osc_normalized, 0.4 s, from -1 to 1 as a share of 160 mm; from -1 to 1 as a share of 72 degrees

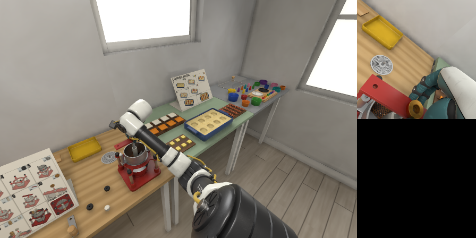R 522 -450 252, 0 0 -100, 95 -31 0, 25, tips 15 27 124, 23 66 126, 6 67 125, -10 41 57, -22 41 52. Base. Camera 38 -82 746, 43 -71 -56, -86 -52 0

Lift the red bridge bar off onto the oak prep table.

[0.099, 0.355, 0.129, 0.000, -0.001, 0.084, 0.79, 0.000, 0.000, 0.000, 0.000, 0.000, 0.000, 0.000, 0.000, 0.000, -0.006, 0.009, -0.008, 0.000, 0.000, 0.000, 0.000, 0.000, 0.000]
